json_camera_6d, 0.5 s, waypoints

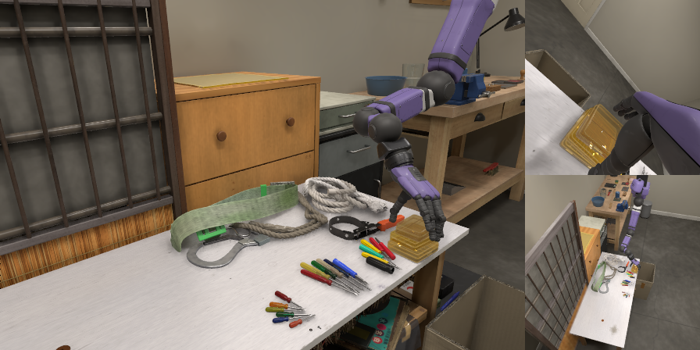R 349 115 857, -11 97 22, 60 24 -76, 93, tips 15 -10 122, 21 104 119, 4 105 123, -13 105 120, -29 101 98. Base. Camera 473, -3 -94 -34
{"arm": {"position": [0.349, 0.115, 0.857], "rotation": [0.794, -0.050, 0.605, 0.598, 0.239, -0.765], "gripper": 0.093, "thumb": [0.015, -0.010, 0.122], "index": [0.021, 0.104, 0.119], "middle": [0.004, 0.105, 0.123], "ring": [-0.013, 0.105, 0.120], "little": [-0.029, 0.101, 0.098]}, "base": [0.000, 0.000, 0.000]}

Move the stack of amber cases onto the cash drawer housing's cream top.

{"arm": {"position": [0.356, 0.155, 0.875], "rotation": [0.797, -0.221, 0.562, 0.604, 0.251, -0.757], "gripper": 0.093, "thumb": [0.015, -0.010, 0.122], "index": [0.021, 0.104, 0.119], "middle": [0.004, 0.106, 0.123], "ring": [-0.013, 0.105, 0.120], "little": [-0.029, 0.102, 0.098]}, "base": [0.000, 0.000, 0.000]}
